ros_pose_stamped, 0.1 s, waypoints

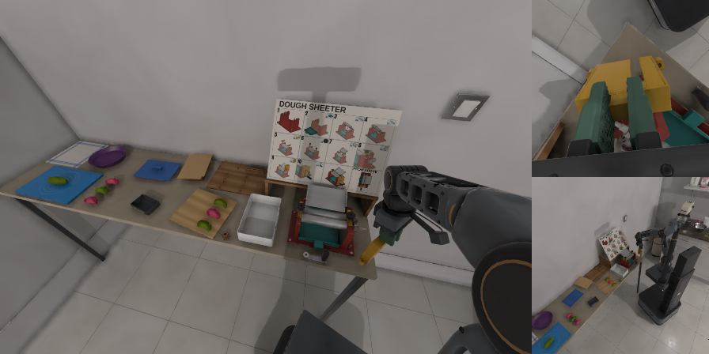R 430 73 171, -11 -23 -97, -92 39 1, 15. Base. Head 33 44. Camera 9 212 669, 60 39 -69, 55 -84 0
pose: {position: {x: 0.4301, y: 0.0731, z: 0.1709}, orientation: {x: 0.548, y: -0.826, z: 0.066, w: 0.111}}
gripper: {position: 0.0149}
base: {forward: 0.0000, left: 0.0000, turn_left: 0.000}
head: {pan: 0.580, tilt: 0.766}

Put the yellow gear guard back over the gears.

pose: {position: {x: 0.4739, y: 0.0899, z: 0.1708}, orientation: {x: 0.730, y: -0.672, z: 0.089, w: 0.090}}
gripper: {position: 0.0000}
head: {pan: 0.571, tilt: 0.766}
